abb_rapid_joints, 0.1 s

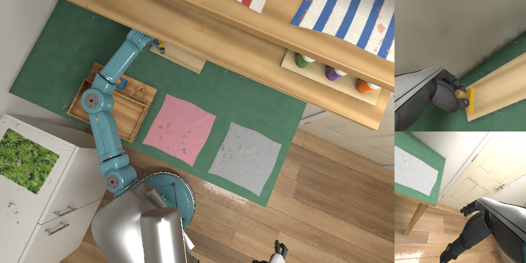R joints 68 72 -1 140 88 -112 52, 403 -325 996, 0 0 -100, 100 0 0, 96, tips 15 -12 123, 21 106 124, 4 106 125. L joints 127 74 -98 63 72 -69 30, 580 660 930, -1 0 -100, -77 -64 0, 14, tips 15 -32 124, 21 -61 125, 4 -61 125. Torso joints 142. Base. Camera 405 133 1932, 7 9 -99, 80 -60 0
T_ROB_R: MoveAbsJ [67.7,71.6,-0.9,140.2,88.4,-112.2,52.2], vmax, fine, tool0;
T_ROB_R: g_MoveTo 96.0;
T_ROB_R: Set_thumb [15.0,-12.0,123.1];
T_ROB_R: Set_index [21.2,105.6,124.3];
T_ROB_R: Set_middle [4.0,106.3,125.3];
T_ROB_L: MoveAbsJ [126.6,74.4,-98.5,63.4,72.3,-69.2,29.6], vmax, fine, tool0;
T_ROB_L: g_MoveTo 13.8;
T_ROB_L: Set_thumb [15.2,-32.0,124.3];
T_ROB_L: Set_index [21.1,-60.6,125.0];
T_ROB_L: Set_middle [3.9,-60.9,125.0];
Set_torso [141.8];
Set_base [0.0,0.0,0.0];

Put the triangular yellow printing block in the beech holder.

T_ROB_R: MoveAbsJ [67.8,71.6,-1.0,140.2,88.4,-112.2,52.2], vmax, fine, tool0;
T_ROB_L: MoveAbsJ [130.8,79.3,-95.5,71.4,72.7,-75.0,25.0], vmax, fine, tool0;
T_ROB_L: g_MoveTo 0.5;
T_ROB_L: Set_thumb [16.1,-39.5,122.2];
T_ROB_L: Set_index [20.9,-56.5,123.9];
T_ROB_L: Set_middle [4.0,-58.2,124.3];
Set_base [-0.2,-0.1,0.0];
